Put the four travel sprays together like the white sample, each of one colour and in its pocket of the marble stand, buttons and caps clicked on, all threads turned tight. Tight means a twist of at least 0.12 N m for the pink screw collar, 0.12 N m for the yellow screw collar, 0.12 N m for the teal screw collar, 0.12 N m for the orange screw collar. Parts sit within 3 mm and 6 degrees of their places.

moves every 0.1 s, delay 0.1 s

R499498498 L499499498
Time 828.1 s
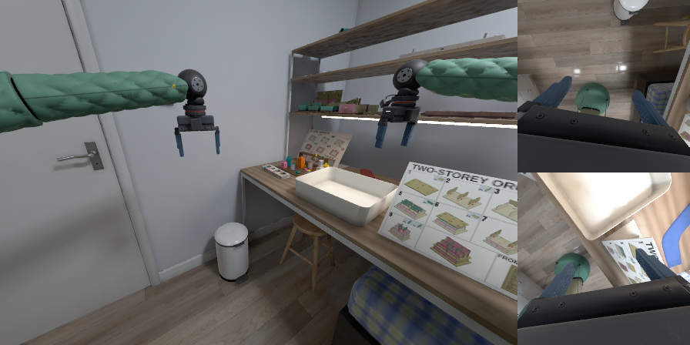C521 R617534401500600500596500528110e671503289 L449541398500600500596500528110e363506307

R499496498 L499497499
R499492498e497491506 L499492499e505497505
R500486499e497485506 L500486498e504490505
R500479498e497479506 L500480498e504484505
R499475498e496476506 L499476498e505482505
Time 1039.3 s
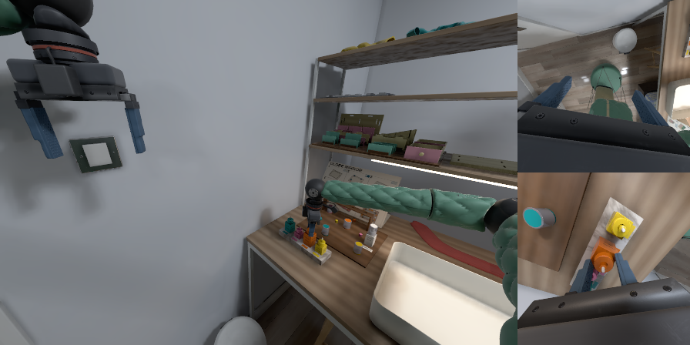C521 R559635411500600500483500401040e660565335 L433520321500600500596500528110e330500257

R499498499500451500500
R499498499500446500500
R499499499500445500500
R500498499500446500500e496499505
R500498499500445500500
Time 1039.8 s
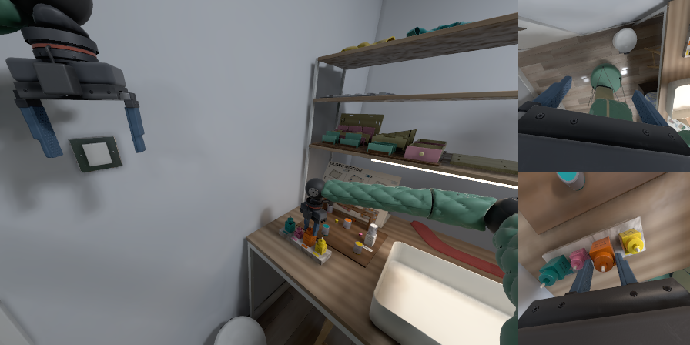C521 R559634411500600500560500420040e660564335 L433520321500600500596500528110e331500257

R499498499500445500500
R499499498500446500500e496500505
R499498499500445500500
R500497499500445500500
R500499499500444500500e496500505
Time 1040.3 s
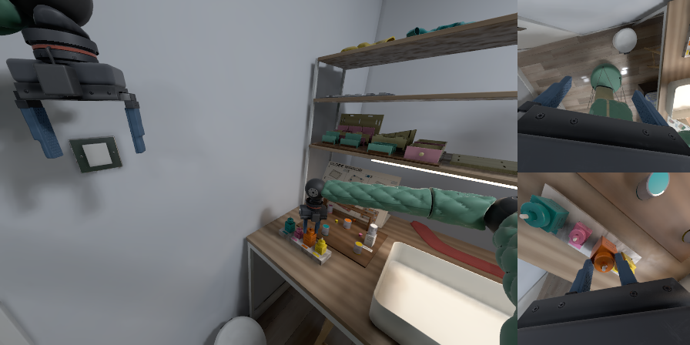C521 R559635411500600499600500507040e660564335 L433520321500600500596500528110e330500257

R499498499501446500500
R499498499501445500500
R500498498500446500500e496500505
R500498499500446500500
R499498499500457500500
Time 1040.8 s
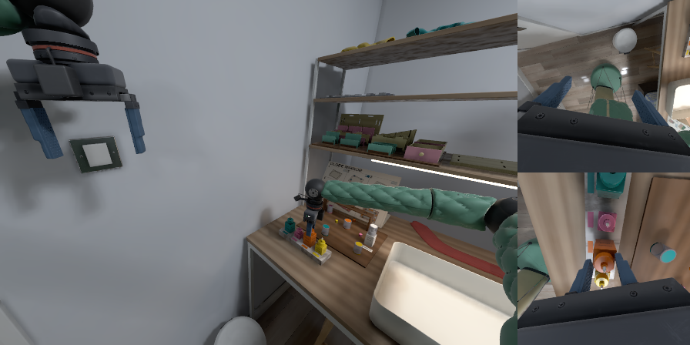C521 R559635411500600500547500588040e660564335 L433520321500600500596500528110e330500257

R499499499500479500500
hold
hold
R500498498500500500486
hold
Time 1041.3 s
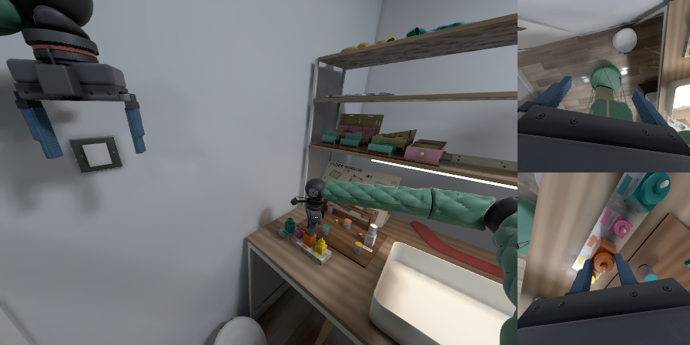C521 R559635411500600500510500600040e660564335 L433520321500600500596500528110e330500257

R499498499
hold
hold
hold
R500498499501504500493
R500498499501522500504
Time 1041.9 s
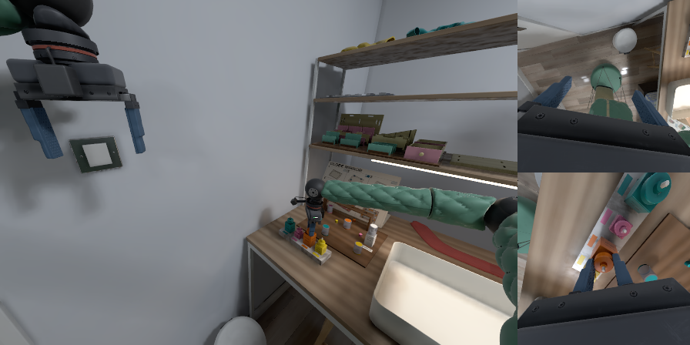C521 R559635411500600499510501600032e660564335 L433520321500600500596500528110e330500257

R499498499500543500500e496500505
R499498499500552500500
R499498499500554499500
R500499499500555500500e496500505
R500499499500555500500
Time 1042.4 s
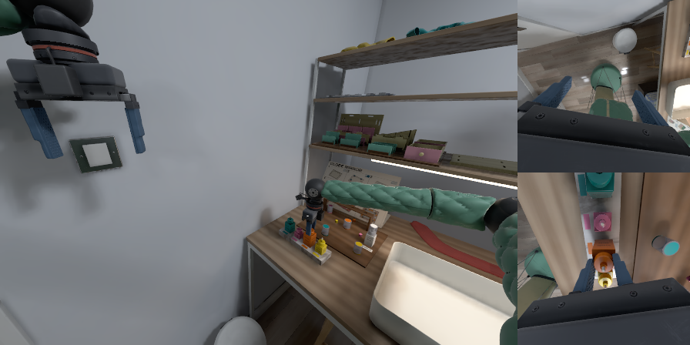C521 R559635411500600500573500569032e660564335 L433520321500600500596500528110e330500257

R500498498500555500500
R499498498500552500500
R499498499500532500500e496500505
R499498499500513500500
hold
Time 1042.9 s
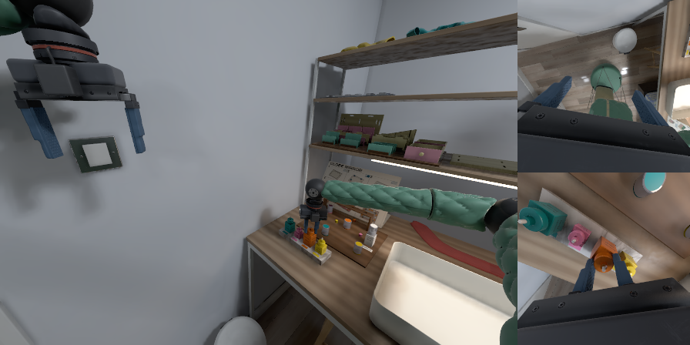C521 R559635411500600500599500489033e660564335 L433520321500600500596500528110e330500257

R499498499500501500500
hold
hold
R499500498500509500490
R499501498500518500500
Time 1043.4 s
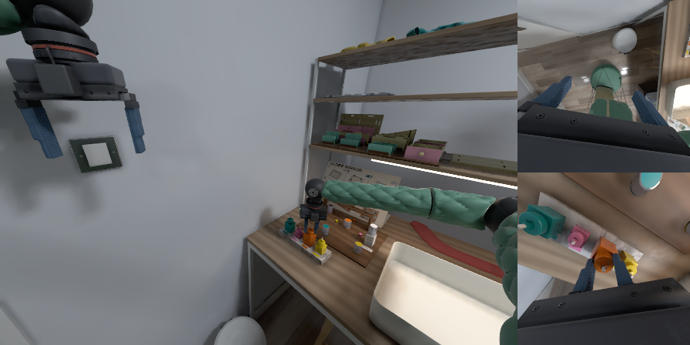C521 R559635411500600500599500485032e659564335 L433520321500600500596500528110e330500257

R499501499500523500500
R500501499500526500500
R500501499500525500500
R499500499500521500500e497499504
R499500499500514500500
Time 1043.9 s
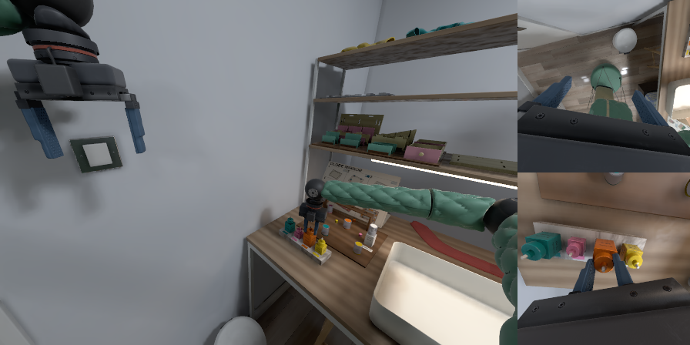C521 R559635411500600500585500447032e660565336 L433520321500600500596500528110e330500258

hold
R499500498
hold
R499500498500502500500
R499500498500513500500
R499500498500522500500
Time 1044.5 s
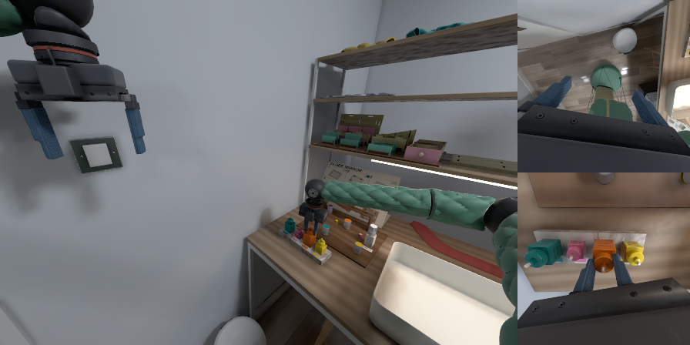C521 R559635411500600500580500440031e659564336 L433520321500600500596500528110e330500258

R499500499500518500500
R499500499500509500500
hold
hold
R500500499500510500500
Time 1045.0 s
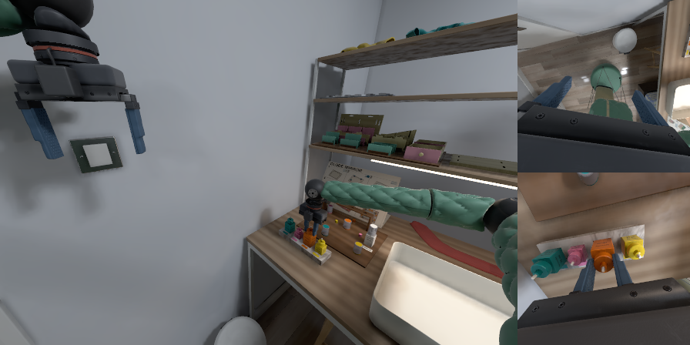C521 R559635411500600500566500425031e659565336 L433520321500600500596500528110e330500258

R500500499500517500500
R500500499500514500500
hold
hold
R499498499500502500510
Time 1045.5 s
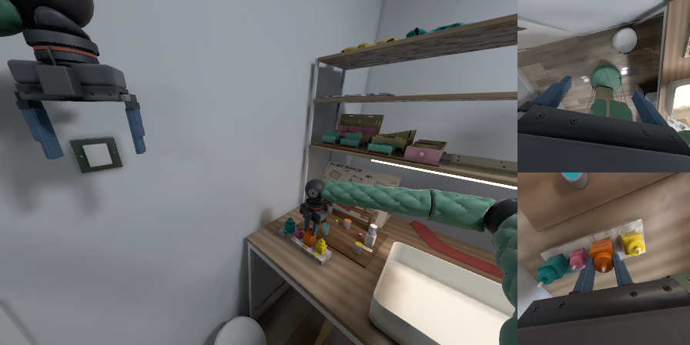C521 R559635411500600500555500416032e660565336 L433520321500600500596500528110e330500258

R499498499500501500509
hold
R500499499500503500500
hold
R500499498
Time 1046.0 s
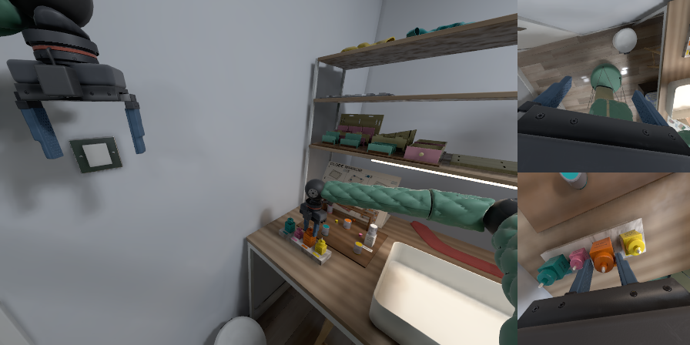C521 R559636411500600499553500415041e660565335 L433520321500600500596500528110e330500257

hold
hold
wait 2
R510496506
R521493512500498500500e502497498
R530490513500490501500e506496493
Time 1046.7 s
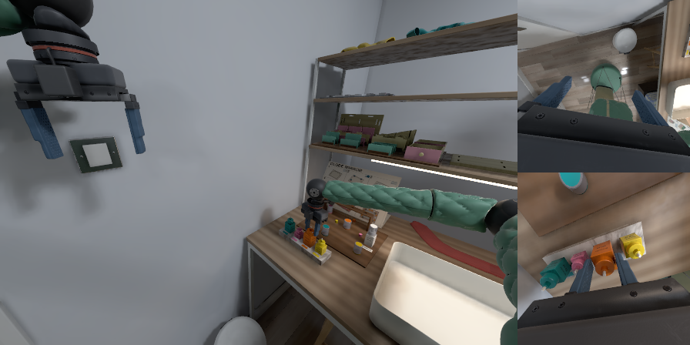C521 R562635413500600499553500415041e660565335 L433520321500600500596500528110e331500257

R534488511499481502500e509497490
R536494508497472503500
R537500507497467503487
R538504506497465502500
R539506505496465502500
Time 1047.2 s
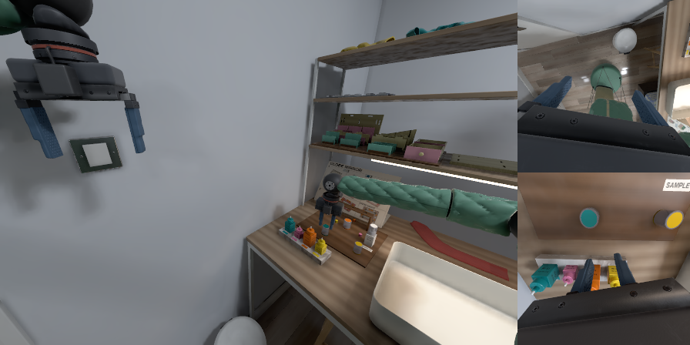C521 R581633418496600495585500447028e666564328 L433520321500600500596500528110e330500257

R539507506495465501500
R539506506496464501500e499500502
R539506506496464500500
R541506506496464499500
R540506506496465499500
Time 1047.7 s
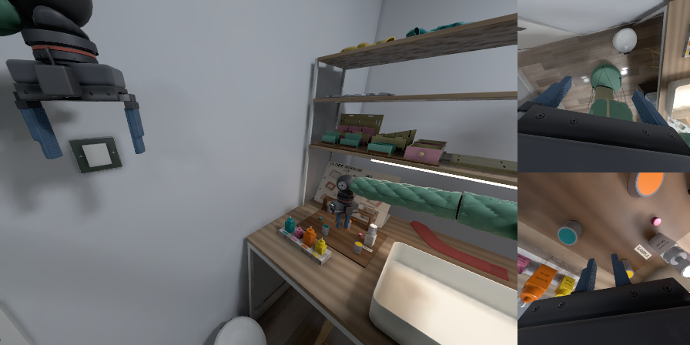C521 R602638422501599485599500510028e668565324 L433520321500600500596500528110e330500257

R540505506496465498500
R541506507496464497500
R540507507496465497500e497499505
R538508507497467497500
R533509506498471497500
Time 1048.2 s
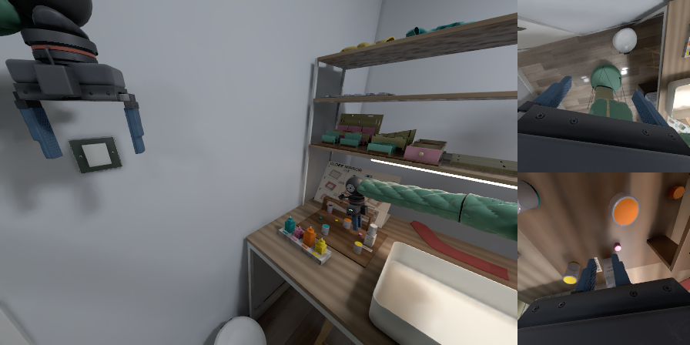C521 R624642426515597483573501568028e669565323 L433520321500600500596500528110e330500257

R519513503499483497500
R507515501500493499500
R500511500
R499504499
hold
